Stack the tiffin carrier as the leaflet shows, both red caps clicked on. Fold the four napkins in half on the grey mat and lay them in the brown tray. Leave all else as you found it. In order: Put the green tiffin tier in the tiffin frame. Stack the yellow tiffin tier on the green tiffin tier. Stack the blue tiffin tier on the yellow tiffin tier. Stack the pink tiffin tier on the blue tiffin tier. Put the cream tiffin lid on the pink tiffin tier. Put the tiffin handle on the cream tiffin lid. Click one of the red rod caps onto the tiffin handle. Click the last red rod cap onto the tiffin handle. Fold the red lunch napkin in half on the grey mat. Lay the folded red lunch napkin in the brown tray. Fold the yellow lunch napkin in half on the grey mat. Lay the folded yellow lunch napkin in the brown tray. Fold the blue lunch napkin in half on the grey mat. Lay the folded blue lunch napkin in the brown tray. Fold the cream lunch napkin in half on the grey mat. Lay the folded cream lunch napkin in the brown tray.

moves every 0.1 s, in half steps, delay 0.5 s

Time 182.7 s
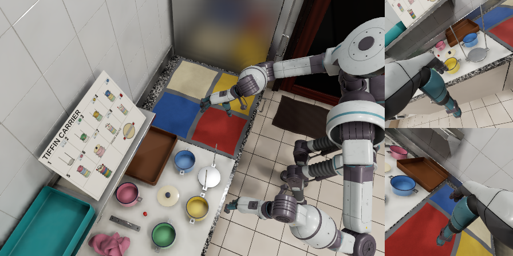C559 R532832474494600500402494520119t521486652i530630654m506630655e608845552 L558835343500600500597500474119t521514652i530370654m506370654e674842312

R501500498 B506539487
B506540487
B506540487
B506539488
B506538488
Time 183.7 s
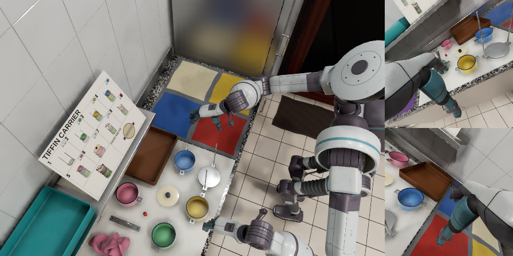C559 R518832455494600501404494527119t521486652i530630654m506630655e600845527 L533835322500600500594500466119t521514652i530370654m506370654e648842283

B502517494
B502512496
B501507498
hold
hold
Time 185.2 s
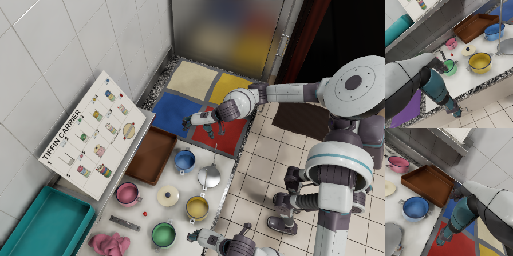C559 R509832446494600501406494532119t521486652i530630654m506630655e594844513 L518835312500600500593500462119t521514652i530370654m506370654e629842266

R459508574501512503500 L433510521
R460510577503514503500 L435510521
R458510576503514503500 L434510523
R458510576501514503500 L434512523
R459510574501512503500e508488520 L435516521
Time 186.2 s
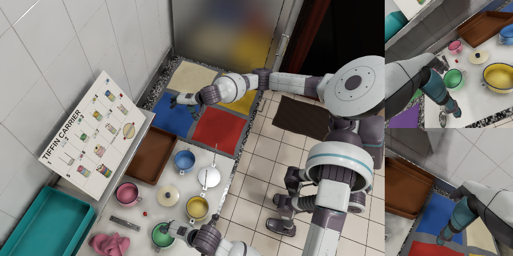C559 R490836480492600505414491551119t521486652i530630654m506630655e598834530 L488841321501600499593499462119t521514652i530370654m506370654e607826262

R468508559503510503500 L462538512
R476506544503506503500 L471530511
R483504530501504503500e500492506 L479520505
R492502516 L490510503
R498500506 L497504501
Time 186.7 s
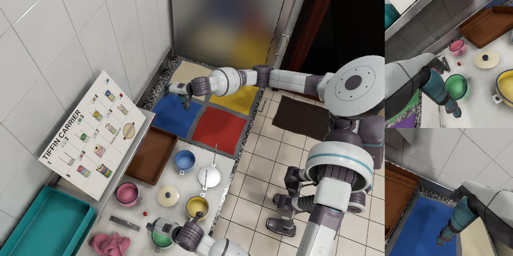C559 R479838499491599507421488560119t521486652i530630654m506630655e599830533 L474849325501600499593499462119t521514652i530370654m506370654e596817262

hold
hold
hold
L500504500
L500510500
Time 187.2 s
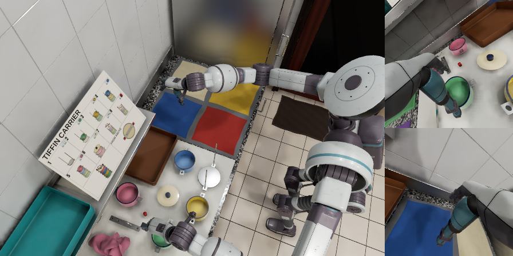C559 R474840507490599509424487563119t521486652i530630654m506630655e598829534 L468854327500600500593499462119t521514652i530370654m506370654e591816264

L500518500
L500524500502500501500
L500530500
L500534500
L500534500
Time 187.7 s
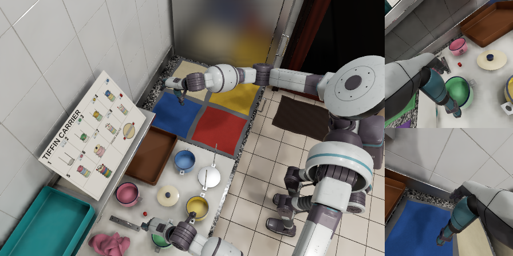C559 R475840507490599509424486563119t521486652i530630654m506630655e599829534 L468855327500600500593500462119t521514652i530370654m506370654e591816264

L502534501
L502532501
L502528501
L500522500
L500516500
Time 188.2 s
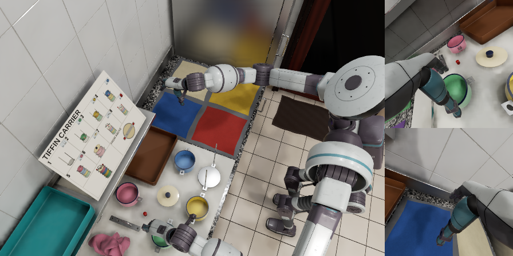C559 R475839507490599509424486563119t521486652i530630654m506630655e599829534 L468862327500600501593500462119t521514652i530370654m506370654e593820265

hold
hold
hold
Li500503501m500503500
Li500507501m500507500
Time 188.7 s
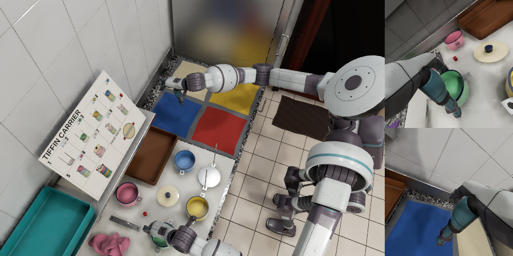C559 R475839507490599509424486563119t521486652i530630654m506630655e599829534 L469869327500600500593500462119t521514652i530370654m506370654e594823266

Li500510501m500510500
Lt500499500i500506500m500499500
Lt500494502i500499501m500498501
Lt500493502m500497500
Lt500489503i500504501m500506500
Li500508500
hold
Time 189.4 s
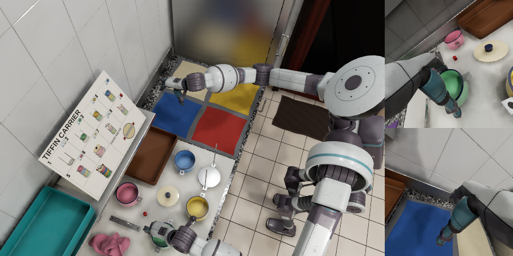C559 R475839507490599509424486563119t521486652i530630654m506630655e599829534 L469869327500600500593500462115t521514652i530379655m506378654e594823266

Lt500488503i500507500m500502500
Lt500488502
Lt500489502i500505501m500502500
Lt501489502i499506501
Li499508501m500503500
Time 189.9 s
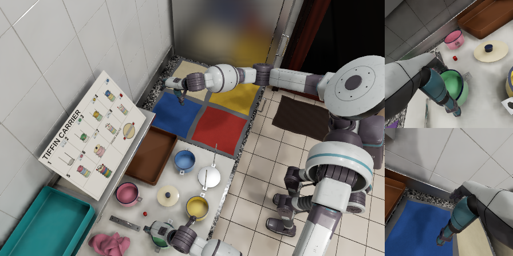C559 R475839507490599509424486563119t521486652i530630654m506630655e599829534 L469869327500600500593500462111t521511653i530379656m506379655e594823266

Lt501489502i499510501m500505500
L500500500t500487502i500510501
L500492500t500486502i500511501m500505500
L500480500t500485502m500505500
L500462500t500485502i499512502m500506500
L500448500t501484502
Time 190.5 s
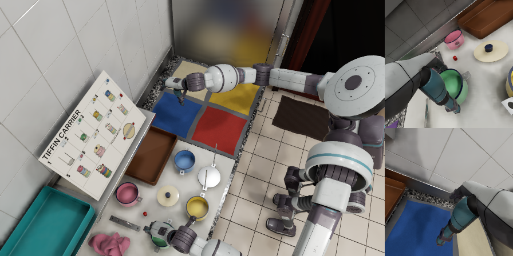C559 R475839507490599509424486563119t521486652i530630654m506630655e599829534 L469869327500600500593500462105t522506654i530380655m506380655e594823266

L502436501t501483502i499513502
L503430503
L508430507t500481502i500515501m500507500
L512430513
L520434520t500479502i499516501m500508500
L525438526
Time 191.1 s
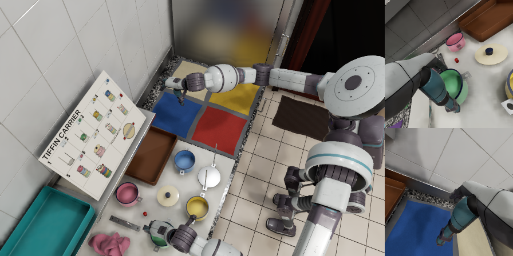C559 R474839507490599509424486563119t521486652i530630654m506630655e599829534 L469863327500600500593500462103t521505654i530381655m506381655e593821265

L531446532500498500500t501477503i499517502
L534450536
L535450538t501476502i500518502m501509500
L537450539
L537452539
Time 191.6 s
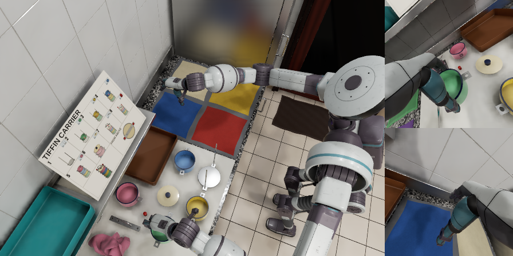C559 R474840507490599509424486563119t521486652i530630654m506630655e599829534 L471846329500600500593501462103t521504654i530382655m506381655e592813263

L537452539
L537452539
L536452541501498498500
L536452541
L535452538
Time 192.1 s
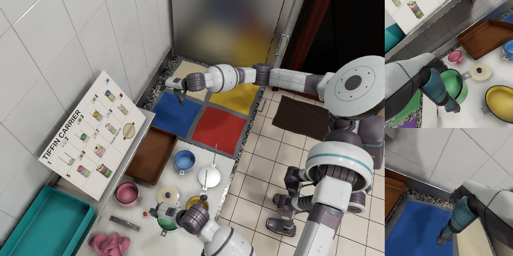C559 R475840507490599509424486563119t521486652i530630654m506630655e599829534 L479833339499600500593501463102t521504654i530381655m506381655e591809262

L535452538500500500500
L535452538
L537452539
L537452539
L534456536
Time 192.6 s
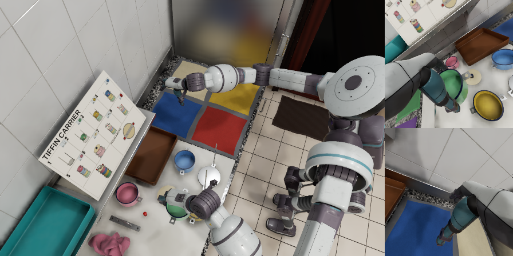C559 R475839507490599509424486563119t521486652i530630654m506630655e599829534 L488821349500600500593500464102t521504654i530382655m506381655e589801261

L530462530501498498500
L522472523
L515480516
L507490509
hold
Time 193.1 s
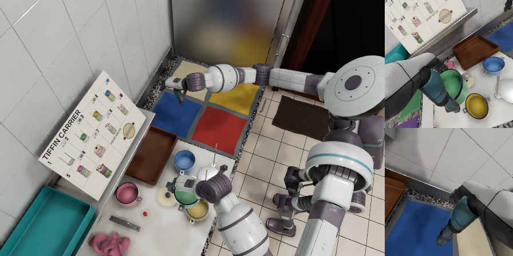C559 R474840507490599509424486563119t521486652i530630654m506630655e599829534 L497809359499600500593501464102t521504654i530382655m506381655e587786259

Lt502477502
L498498499
hold
hold
L504500508
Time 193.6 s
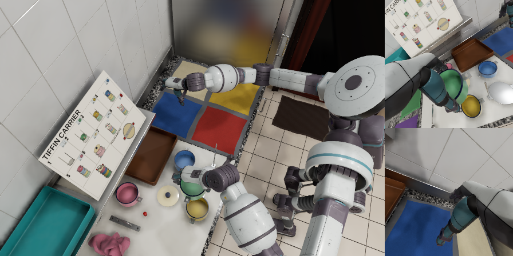C559 R475839507490599509424486563119t521486652i530630654m506630655e599829534 L502802364500600500594500465102t521504654i530382655m506381655e588769259

L508500513
L515498524
L519498535499500502500
L525498543
L527500548
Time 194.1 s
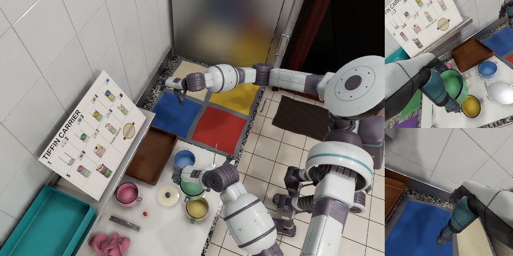C559 R475839507490599509424486563119t521486652i530630654m506630655e599829534 L502802364500600501594500465102t522504654i530382655m506382655e588769259

L527498548
L527498548500498500500
L527498548
L529500551
L529500551
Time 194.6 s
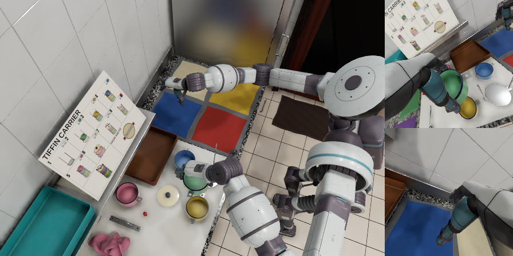C559 R475839507490599509424486563119t521486652i530630654m506630655e598829534 L506802371499600500594501465102t522504654i530382655m506382655e588755261

L529500549
L527498548502500501500
L527498548
L527500548i498519501
L526502547500498500500
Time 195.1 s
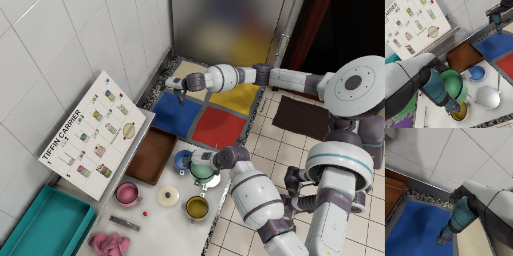C559 R475840507490599509424486563119t521486652i530630654m506630655e598829534 L513802384499600499594501466102t522504654i530382655m506382655e585736269

L522516540
L515530529
L508540513
L501540503
L499534497
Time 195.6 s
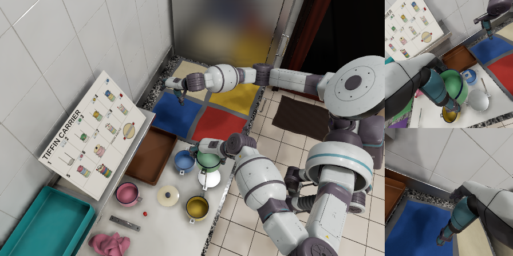C559 R475839507490599509424486563119t521486652i530630654m506630655e598829534 L520802396499600500594501466102t522504654i530382655m506382655e580722279

L501522498
L502510501
Lt500477503i499518502m500507500
hold
hold
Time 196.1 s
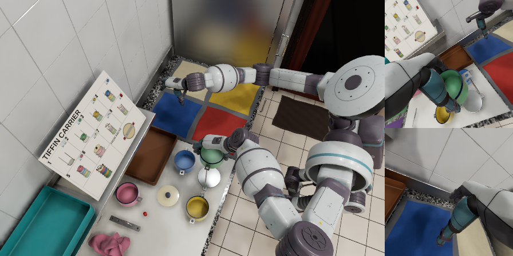C559 R475840507490599509424486563119t521486652i530630654m506630655e599829534 L523809403499600500594501466102t522505653i530383655m506382655e575717286

hold
L498500499500502500500
L499502502500504500500
L501506504
L501508503498502499500
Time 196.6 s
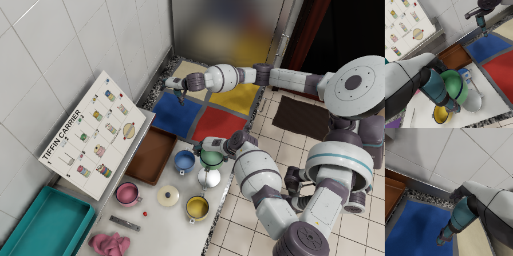C559 R475839507490599509424486563119t521486652i530630654m506630655e599829534 L523812403499600500594501466103t522505654i530382655m506382655e573719287

L500508500
L500508500
L500510500
L500510500
L500508500
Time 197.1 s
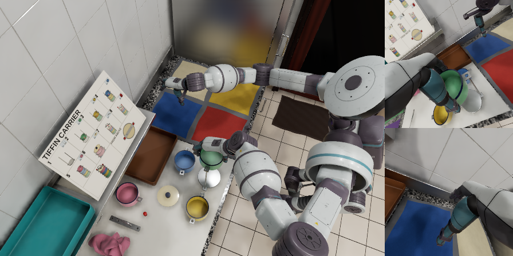C559 R475839507490599509424486563119t521486652i530630654m506630655e599829534 L523813403499600500594501465103t522505654i530382655m505382655e573719287

L500508500
L500508500
L500510500t499477502
L500510500
L500510500
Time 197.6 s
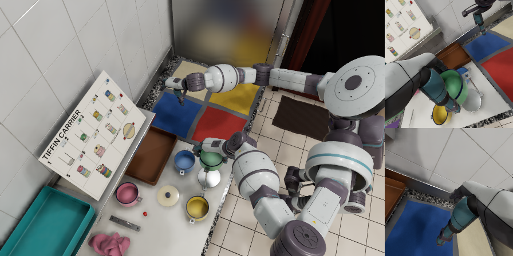C559 R475840507490599509424486563119t521486652i530630654m506630655e599829534 L523816403499600499593500464103t522505654i530382655m505382655e572719288

L500506500
hold
hold
hold
L500506500
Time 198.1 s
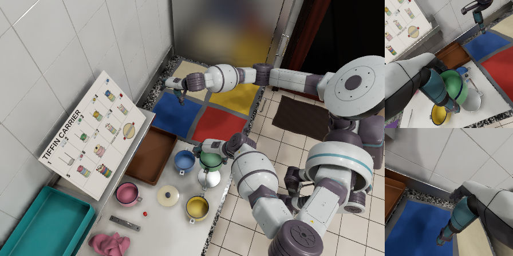C559 R475840507490599509424486563119t521486652i530630654m506630655e599829534 L523818403499600499593500464102t521505653i530382655m505382655e571720288

L500512500
L500522500
L500530500t502478502m501508500
L500538500
L500542500
L502544501
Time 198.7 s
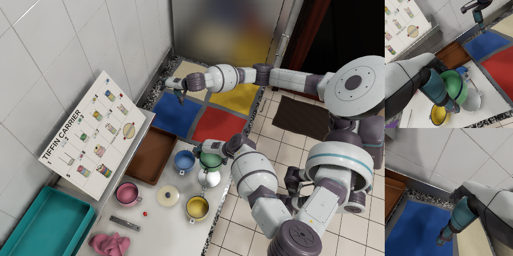C559 R475839507490599509424486563119t521486652i530630654m506630655e599829534 L523820403499600499593501464102t520505653i530382655m505382655e570720288

L502546501
L499546502502500501500
L499544502
L500544500
L500544500
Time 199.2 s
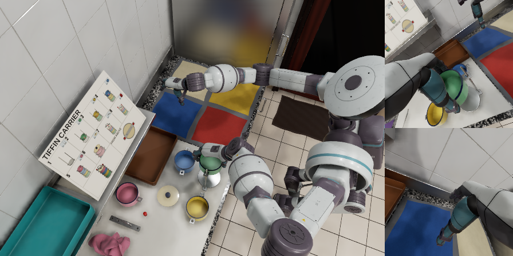C559 R475840507490599509424486563119t521486652i530630654m506630655e599829534 L523829403499600499593500464102t521505653i530383655m506383655e566724290

L500546500
L502544501
L502544501
L500544500
L500546500
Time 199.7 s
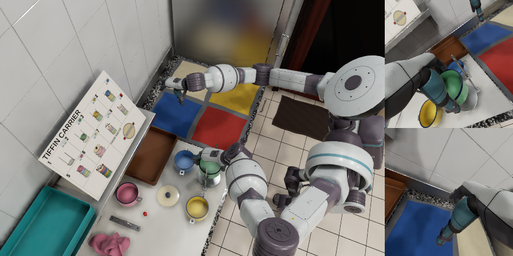C559 R475839507490599509424486563119t521486652i530630654m506630655e599829534 L523840403499600500593501464102t521505653i530383655m506383655e560729292

L500544500
L499540502
L499534502
L500526500
L500518500
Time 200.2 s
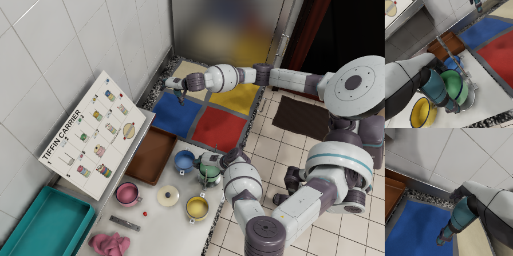C559 R475839507490599509424486563119t521486652i530630654m506630655e599829534 L523852403499600500593501464102t521505653i530383655m506383655e554736295

L500508500
hold
hold
hold
L500504500
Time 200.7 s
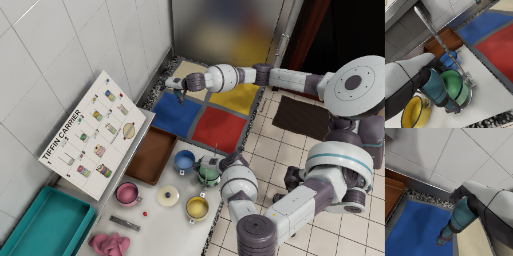C559 R474840507490599509424486563119t521486652i530630654m506630655e599829534 L523861403499600500593501464102t521505653i530383655m506383655e549742298

L500508500
L500510500
L500508500
L500508500
L500508500
L500508500
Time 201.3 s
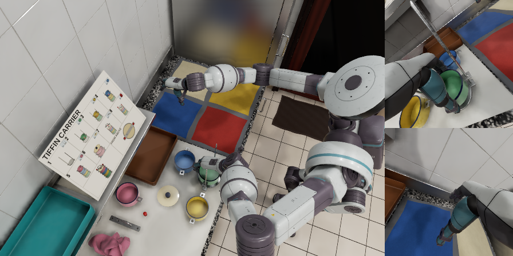C559 R475839507490599509424486563119t521486652i530630654m506630655e599829534 L523863404499600500593501464102t521505653i530383655m506383655e549743298

L500510500
L500510500
L500510500
L500498500
hold
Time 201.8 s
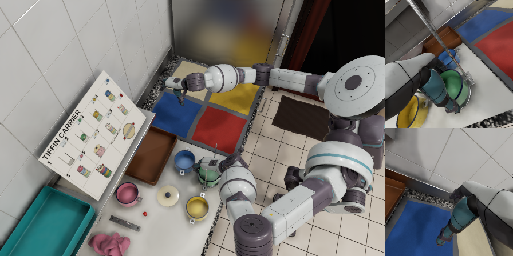C559 R475839507490599509424486563119t521486652i530630654m506630655e599829534 L523865404499600500593501464102t521505653i530383655m506383655e548744299

hold
hold
hold
hold
L501502498t501486502i500511501m500504500
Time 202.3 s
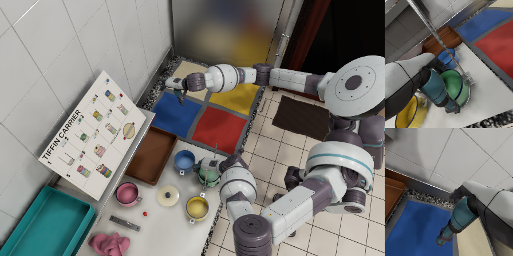C559 R475839507490599509424486563119t521486652i530630654m506630655e599829534 L523866403499600500593501464102t521506653i530383655m506383655e547745299

Lt500498500i500502500m500501500
L499502497t500501500i500499500m500499500
hold
Lt500500501i500499500m500499500
Lt500500501i500499500m500499500
Lt500502500i500496501m500495500
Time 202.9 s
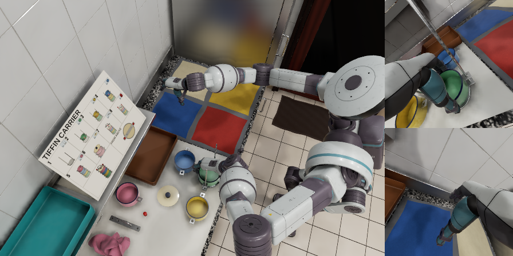C559 R475839507490599509424486563119t521486652i530630654m506630655e599829534 L523866403499600500593501464103t521506653i530383655m506383655e547745299

Lt500505499i500492499m500488500
Lt501504499i500491498
Lt501503499i500492498
Li500497499m500499500
L500494500
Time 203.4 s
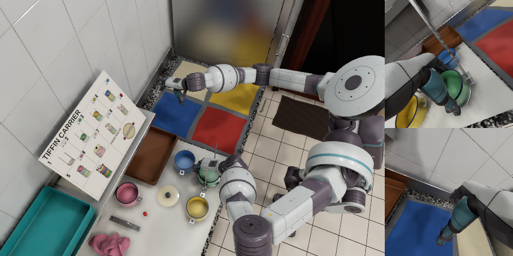C559 R475839507490599509424486563119t521486652i530630654m506630655e599829534 L523866403499600500593501464110t521511653i530380655m506380655e547745299

L502484501t500499500
L503468499
L503454499
L501438498
L502428501
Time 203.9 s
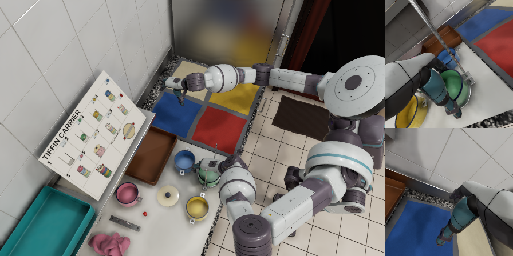C559 R475840507490599509424486563119t521486652i530630654m506630655e599829534 L523866403499600500593501464119t522515651i530371654m506369655e547745299

L502422501
L500420500
L501420498
L503420499
L503422499e541452487
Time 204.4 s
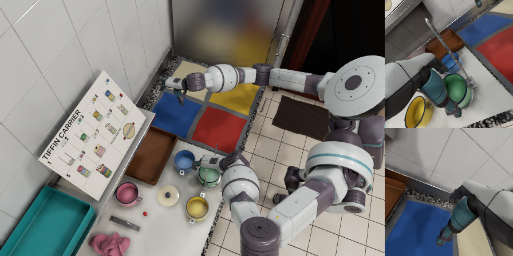C559 R475840507490599509424486563119t521486652i530630654m506630655e599829534 L523855403499600500593501464119t522514652i530374655m506370655e552740296

L502422501e540454489
L499420497
L498422493
L492434476
L482454455
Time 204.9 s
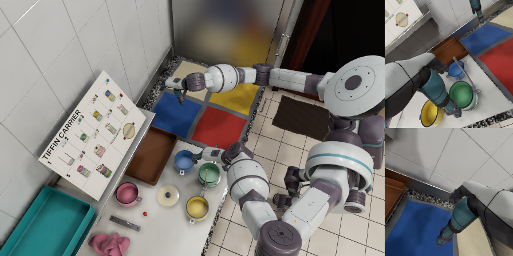C559 R475840507490599509424486563119t521486652i530630654m506630655e599829534 L524835403499600500593501464119t522514651i530374655m506370655e561730290

L474476436501500498500
L471490428
L469500425
L469500425498500499500
L473500433
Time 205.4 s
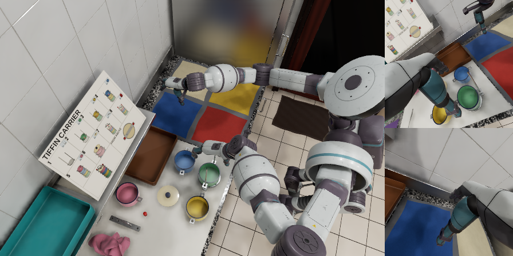C559 R475840508490599509424486563119t521486652i530630654m506630655e598829534 L523816400499600500593501464119t522514651i530374655m506370655e573722285

L478500448
L483502458
L484500462e520554475
L484502460e525520483
L483506458500500500500e538466488
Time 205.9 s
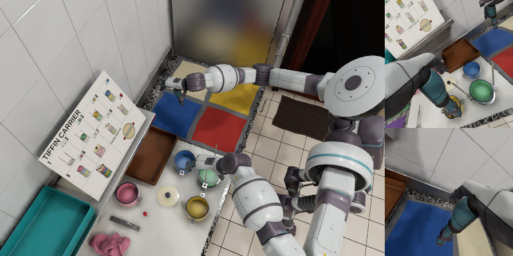C559 R475839507490599509424486563119t521486652i530630654m506630655e598829534 L515814381500600501593500464119t522514651i530374655m506370655e584741267

L483510453e543442494
L483522453e537448496
L484544456
L487564466
L492574482
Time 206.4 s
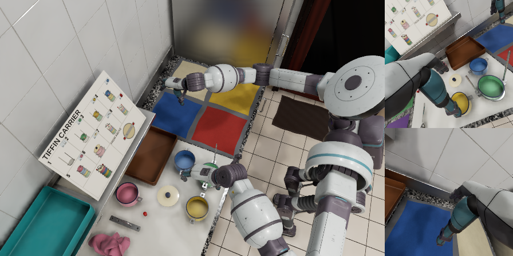C559 R474839507490599509424486563119t521486652i530630654m506630655e599829534 L511815371500600500593500464119t522514651i530374655m506370655e591757259

L496578494
L500580500
L500578500
L502580501
L500576500
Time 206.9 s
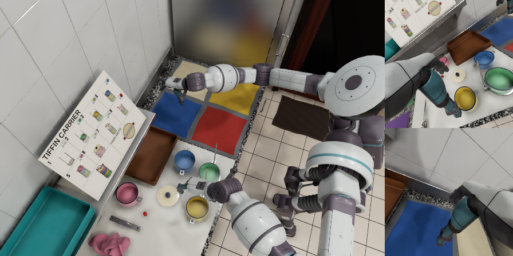C559 R475839507489599509424486563119t521486652i530630654m506630655e599829534 L507825360500600500593500464119t522514651i530374655m506370655e598748258

L499566502
L499552502
L500538500
L500524500
hold
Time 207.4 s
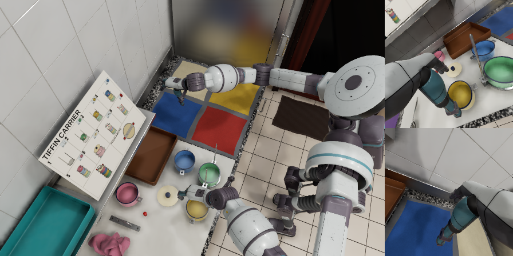C559 R475839507490599509424486563119t521486652i530630654m506630655e599829534 L507845360500600500593500464119t522514651i530374655m506370655e594757258

hold
hold
hold
hold
hold
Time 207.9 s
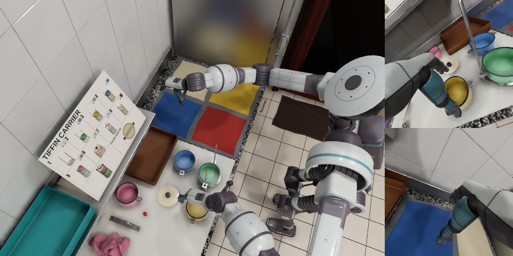C559 R475839507490599509424486563119t521486652i530630654m506630655e599829534 L507856360500600500593500464119t522514651i530374655m506370655e591764258

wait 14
L500506500
L501512498
L501520498
L501526498
L503532499
L503536499
L503534499
L503530499
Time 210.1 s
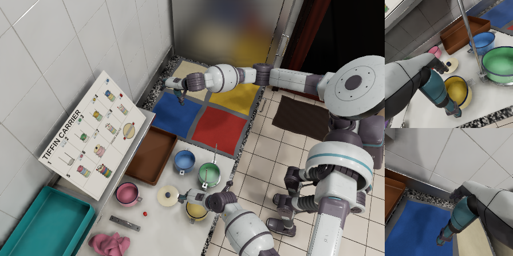C559 R475839507490599509424486563119t521486652i530630654m506630655e599829534 L507857360500600500593500464119t522514651i530374655m506370655e591765258

L503522499
L500516500
L500508500
Li500496499
L501502498
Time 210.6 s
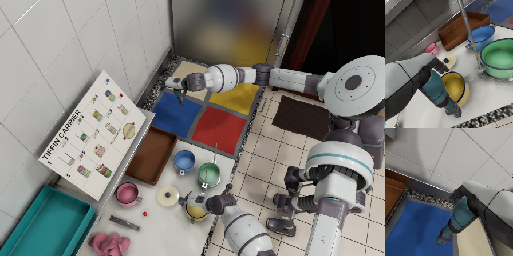C559 R475840507490599509424486563119t521486652i530630654m506630655e599829534 L508865359500600500593500464119t522514651i530374655m506370655e590770258

hold
hold
Li500501500
Lt499490502i500507502m500503500
Lt499489502i500510502m500507500
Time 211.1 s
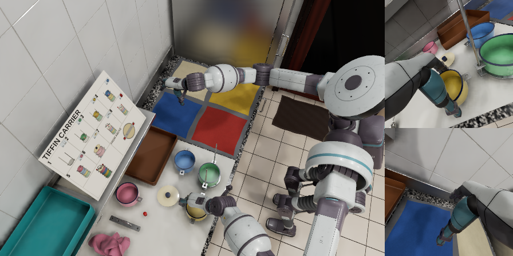C559 R475840507490599509424486563119t521486652i530630654m506630655e599829534 L508868359500600500593500464119t522514651i530372654m506370655e590772258

Li500508501m500510500
Lt500494500i500503500m500511499
Lt500495501i500501501m500498500
Lt501485502i500508502m500499500
Lt501475503i499516503m500502501
Lt501473502i499518503m500506501
